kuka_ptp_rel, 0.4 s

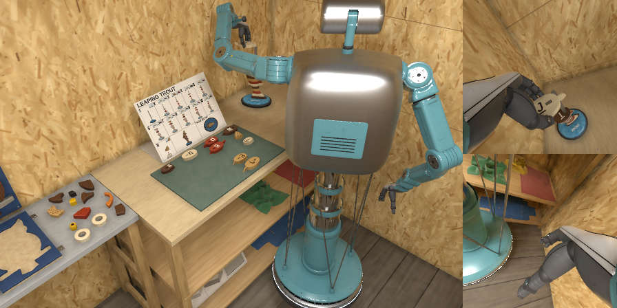R joints -31 28 -17 80 43 -19 -23, 100 -281 638, -28 3 -96, 91 34 -25, 96, tips 15 -12 123, 21 106 124, 4 106 125. L joints 73 57 -33 63 79 -85 -7, 554 468 1215, -4 -23 -97, -99 15 0, 43, tips 15 -16 125, 21 -74 125, 4 -75 125. Torso joints 419. Base. Camera -1297 81 1950, 77 21 -61, 22 -97 -5

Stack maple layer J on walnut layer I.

L: PTP_REL {A1 7.71, A2 -8.62, A3 -3.10, A4 -14.78, A5 -8.24, A6 3.75, A7 0.42}
L: GRIP(28.4)
L: SET_thumb({thumb_x 1.9, thumb_y -0.7, thumb_z 0.2})
